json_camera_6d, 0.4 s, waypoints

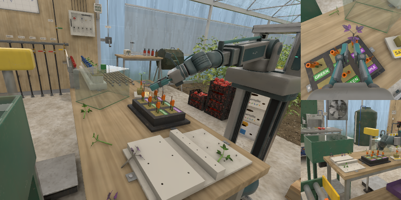R 15 -62 704, -88 44 20, 3 -36 93, 13. Camera 1174, 7 -93 -35
{"arm": {"position": [0.015, -0.062, 0.704], "rotation": [-0.478, -0.825, -0.303, 0.032, -0.361, 0.932], "gripper": 0.013}}

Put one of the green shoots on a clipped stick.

{"arm": {"position": [-0.003, -0.034, 0.614], "rotation": [-0.815, -0.514, -0.267, -0.096, -0.334, 0.938], "gripper": 0.016}}
